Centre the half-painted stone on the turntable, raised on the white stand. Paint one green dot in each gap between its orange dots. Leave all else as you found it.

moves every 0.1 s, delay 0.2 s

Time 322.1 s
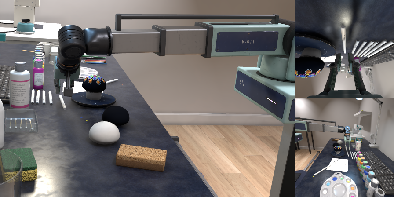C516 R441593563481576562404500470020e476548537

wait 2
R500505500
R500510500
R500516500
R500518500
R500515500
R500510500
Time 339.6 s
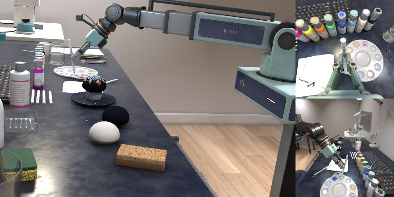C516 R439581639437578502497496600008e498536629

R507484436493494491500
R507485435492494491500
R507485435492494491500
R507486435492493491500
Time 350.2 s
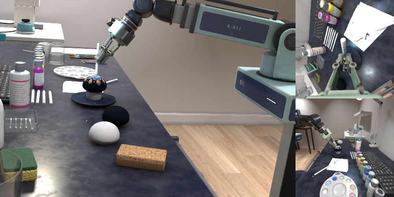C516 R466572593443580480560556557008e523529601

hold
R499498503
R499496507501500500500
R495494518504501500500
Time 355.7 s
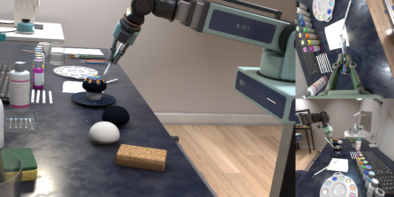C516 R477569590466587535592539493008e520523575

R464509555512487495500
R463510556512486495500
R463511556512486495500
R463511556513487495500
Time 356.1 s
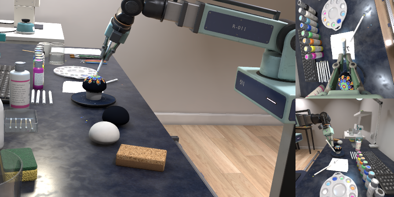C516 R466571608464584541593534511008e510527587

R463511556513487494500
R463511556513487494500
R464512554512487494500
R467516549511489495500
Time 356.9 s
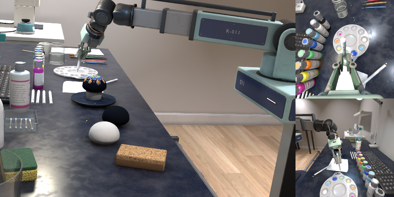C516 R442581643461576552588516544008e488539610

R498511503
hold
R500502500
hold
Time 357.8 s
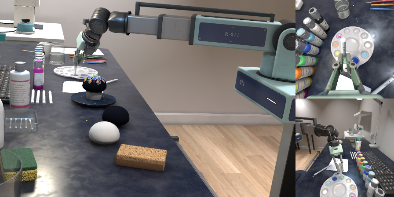C516 R440586646461576552588514546008e486543612

R516480477496508505500
R526481463494514508500
R533484452492518510500
R537487445492520511500
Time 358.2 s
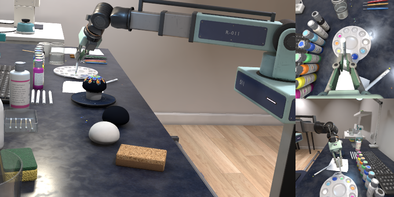C516 R444580640461576552590520538008e491537606

R539489442491521512500
R540490442491521512500
R540490441491521512500
R539490441491521511500
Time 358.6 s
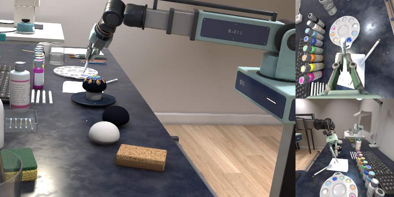C516 R458576621464576553593535513008e503534590

R539491440492521511500
R538491440492521511500
R537491440492521512500
R536491440492521512500
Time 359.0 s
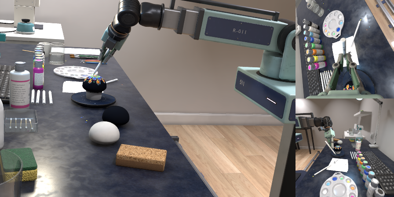C516 R472573601467577554587547487008e515531573

R534493441493520511500
R527497449494518510500
R517501459495514508500
R505505474496509505500
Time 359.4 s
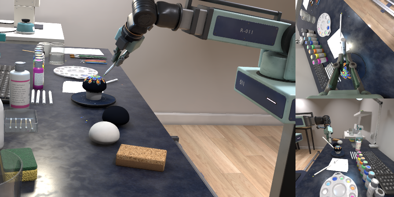C516 R484570581469577555574556463008e525529557

R496507486
R494506494
R495504498
hold
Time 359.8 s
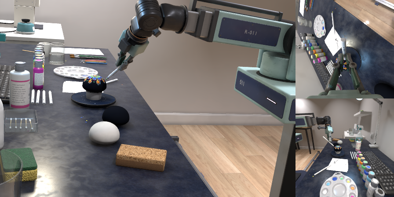C516 R485572574470578555569558455008e525530552

R499501500
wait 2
R502499500
R504497502
R504494508501496498500
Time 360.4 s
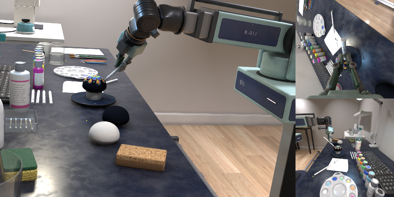C516 R484572574470578555569558455008e524530552

R501493518501491496500
R491495531502482492500
R481498543504475490500
R472501551506469488500
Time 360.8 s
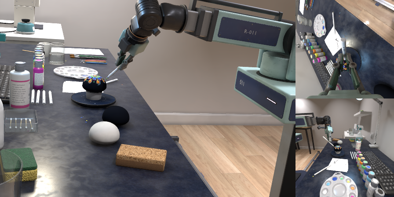C516 R485570578469579554573556460008e526528557

R467503555507466488500
R464504556508464488500
R463505556509462489500
R463506556510462489500
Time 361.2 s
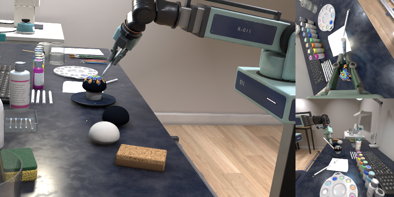C516 R475571594462580546589546493008e520528574

R462507554511461490500
R462507553512461491500
R462507551513461492500
R464508550515461494500
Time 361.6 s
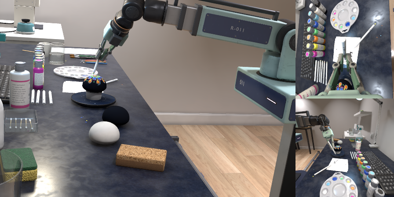C516 R462573613454581537587533537008e512530593

R465508548516461495500
R467509546517462496500
R469510544517463496500
R473514540515468497500
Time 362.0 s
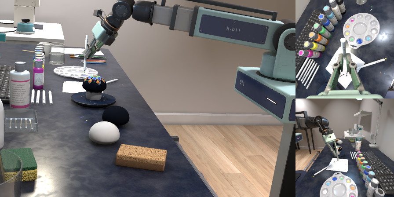C516 R449576629445579527562518577008e504533611

R477517534513474498500
R484521524509483499500
R490521515505491500500
R496516508502496500500
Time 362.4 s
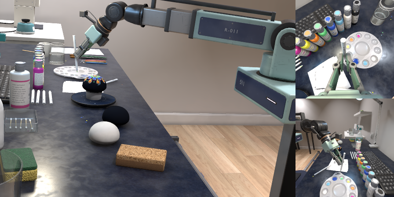C516 R439581642439577519531502595008e498538625

R499510503
hold
R500502500
hold
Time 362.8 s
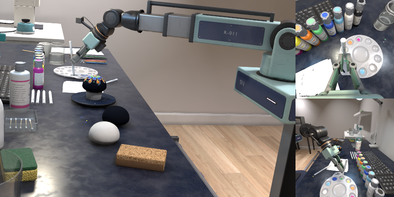C516 R438586645438576517525499597008e497542627

hold
hold
R500495499
R501489496501498499500
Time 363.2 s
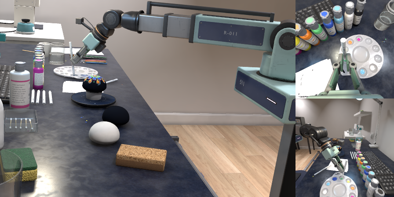C516 R438586645438576517525499597008e497542627

R504481487503493497500
R507475475506486495500
R512474458508477492500
R516475446511470490500
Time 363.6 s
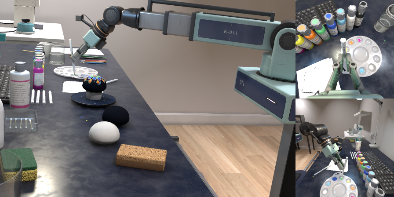C516 R439581641439577515519495598008e497537625

R519477438512465489500
R521478435512463490500
R524479435511462491500
R526479436510461493500
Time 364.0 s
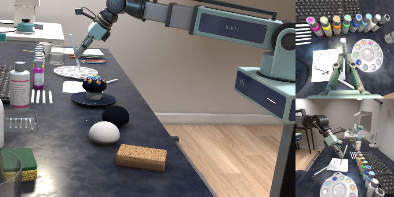C516 R445573622444583505480481596008e501528614

R528479436509461494500
R530479437509460496500
R531478438508460497500
R533480439507459499500
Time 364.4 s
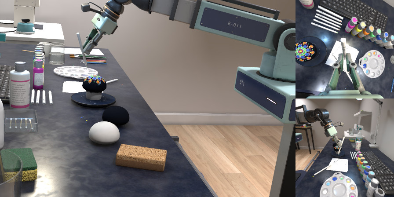C516 R455565601452587491439473575008e507520602

R534485440506459500500
R536493441506458502500
R536505443505458503500
R536516446504459504500
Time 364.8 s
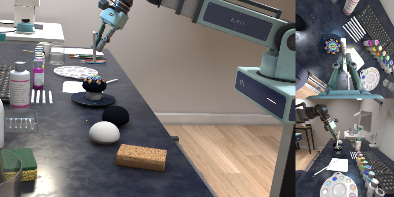C516 R467560580459589477412468535008e514515592

R529522456503464505500
R521523469502471505500
R509519484501481503500
R501515496500490501500
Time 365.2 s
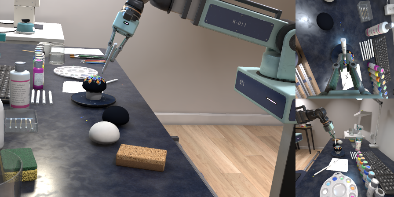C516 R478566565467588465407463494008e521521585

R497510502
R497505503
hold
hold
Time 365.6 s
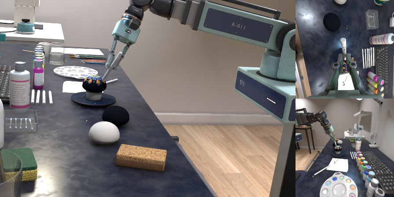C516 R478570564469587462409462485008e520524586

hold
R501498499
R502495498500501500500
R502487502499504500500
R499481510498509500500
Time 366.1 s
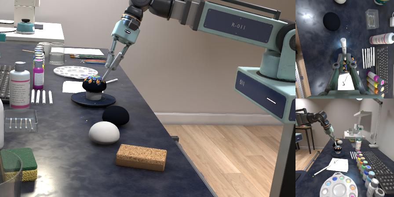C516 R478570564469587462409462486008e520524585

R490476526495516499500
R481477539493521499500
R474487550492525498500
R472500555491527498500
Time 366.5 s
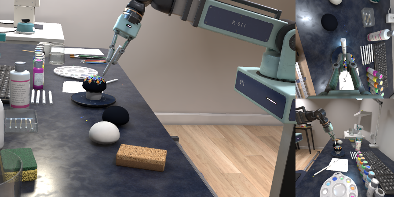C516 R477563568465586464407462498008e520519590

R472514558491527499500
R472522559490527499500
R472527559489527499500
R472528560489526499500
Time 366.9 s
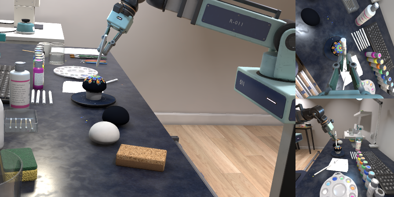C516 R467564587457583466411466530008e515522604

R473529560488526500500
R475529559488525500500
R478530552489522500500
R482530543491518500500
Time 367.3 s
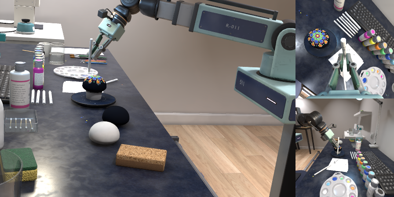C516 R457573607448579469425473560008e510531619

R488528528494512501500
R493524515496508501500
R497517505
R499511501
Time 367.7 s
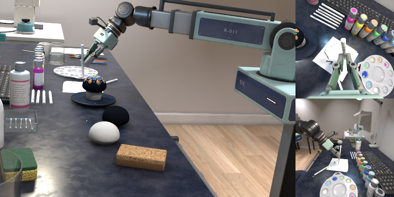C516 R450583620442576472438481576008e507541628

hold
hold
hold
R500500498
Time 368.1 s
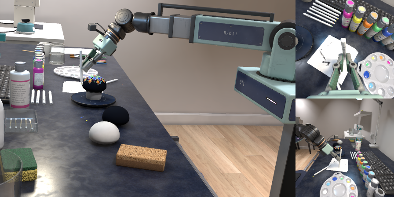C516 R450587621441576473440481578008e507543628

R500500497
R499500494
R499501492
R499500489
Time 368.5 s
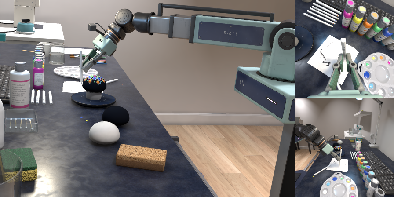C516 R450587620441576473440481578008e507543627

R499500488
R499499488
R498497488
R497492485503498499500
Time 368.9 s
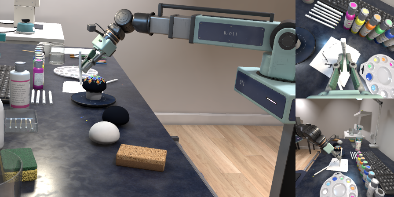C516 R450587617441576473440481578008e507543624

R496487480508497499500
R494487471517493497500
R492490462525489496500
R490496455532485493500
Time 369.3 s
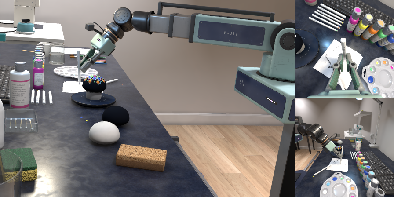C516 R449584611442578476438478575008e505539617

R490501452536482491500
R490504451537481489500
R490506452537480487500
R490507454536479485500
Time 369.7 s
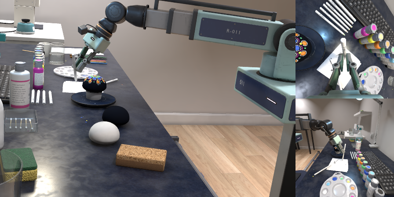C516 R446583596451587497424459551008e498534593

R491509456536479483500
R492510458535480481500
R493510460534480479500
R493510463532481477500
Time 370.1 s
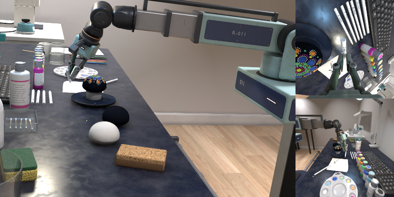C516 R443586580463589525409459512008e488536566

R494510465530482477500
R495516471525485480500
R497522479519489484500
R498526488511494490500
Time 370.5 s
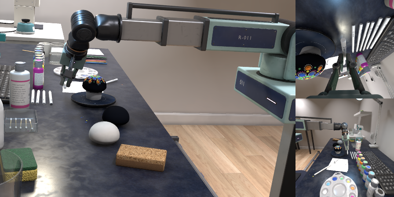C516 R441589568476582552403485479008e478543543

R499526494505497495500
R500520498
R500512500500500499510
R500506500500500500509
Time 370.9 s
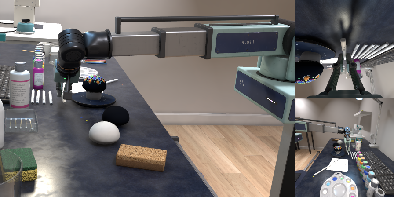C516 R441598563481577561404500471008e475553537

hold
hold
hold
hold
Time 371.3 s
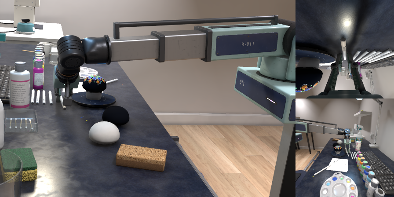C516 R441600563481576562404500470017e475554537

R500495500
R500489500
R501476498
R502464495500500500540
R503452491500500500540
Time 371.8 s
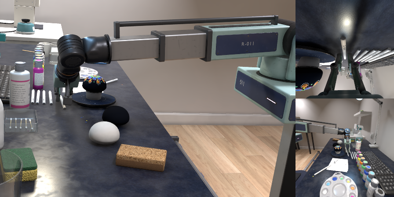C516 R441598563481577561404500470017e475551537

R503445488500500500540
R504440485500500500540
R505439483500500500540
R505442483500500500539
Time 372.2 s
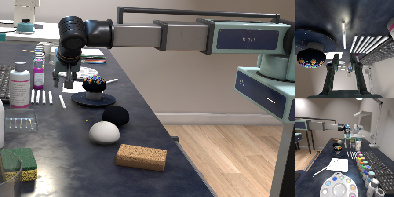C516 R442582560481577561404500470056e476536534

R505447484
R503458486
R503470490
R501484495
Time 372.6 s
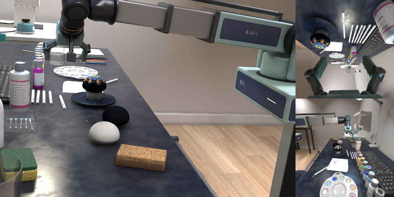C516 R444562555481577561405500470096e478520529

hold
hold
R500500500
hold
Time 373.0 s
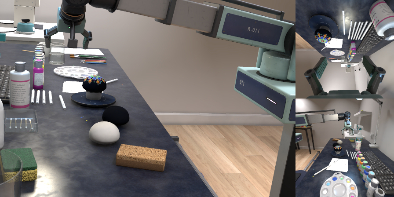C516 R444556553481577561405500470096e478516528

hold
hold
hold
hold
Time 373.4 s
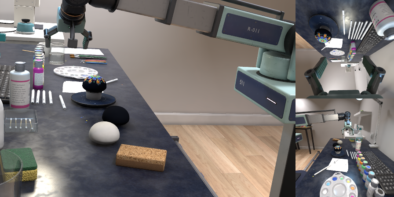C516 R444556553481577561404500470096e478516528

hold
hold
hold
hold
